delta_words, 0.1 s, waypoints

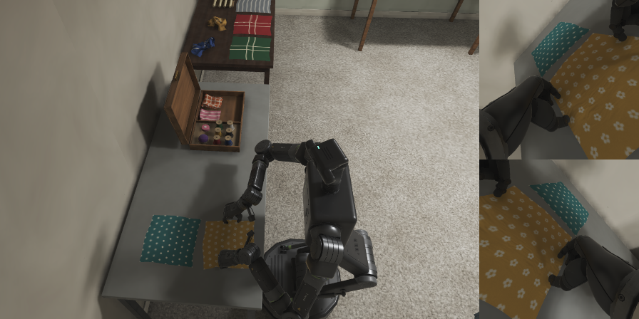R -60 1510 799, 1 100 0, -99 1 -12, 26, tips 15 18 125, 15 75 125, 6 44 74, -10 40 66, -21 39 60. L -77 1506 587, 1 100 0, 97 0 -25, 27, tips 15 -18 124, 15 -76 125, 6 -44 74, -10 -40 66, -21 -39 60. Base. Camera 2336, -1 78 62, 100 2 0

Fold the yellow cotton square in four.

R left 11 down 5 near 1 ccw 1 tipleft 1 open 1t500499500i500501500m500500499r500500500l500500499 L down 9 away 3 ccw 1 open 1t500500500i500500500m500500500r500500500l500500499 B500499500
